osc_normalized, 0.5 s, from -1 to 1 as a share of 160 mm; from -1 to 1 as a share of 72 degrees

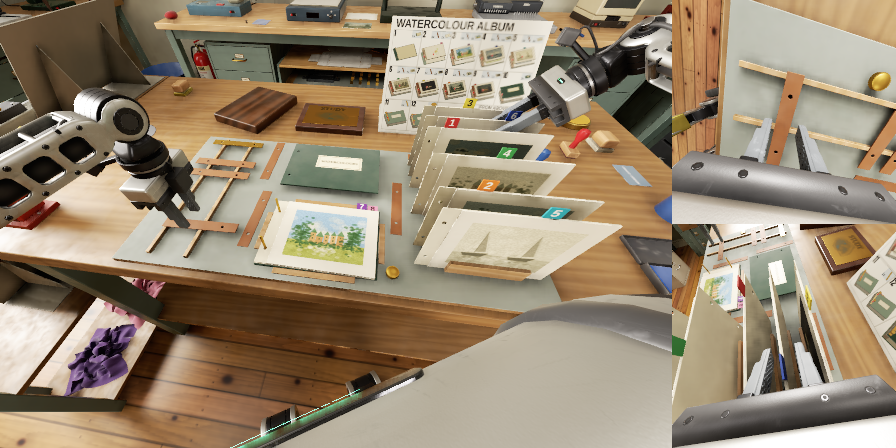R 436 -509 162, 33 63 -71, 89 -47 0, 30. L 517 152 56, 0 0 -100, 90 -44 0, 34. Base. Head -20 52. Camera 111 -26 434, 58 -21 -79, -34 -94 0

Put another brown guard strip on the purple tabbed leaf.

[0.000, 0.000, 0.000, 0.000, 0.000, 0.000, 0.45, 0.001, 0.001, -0.073, 0.000, 0.000, 0.000, 0.38, 0.000, 0.000, 0.000, 0.000, 0.000]
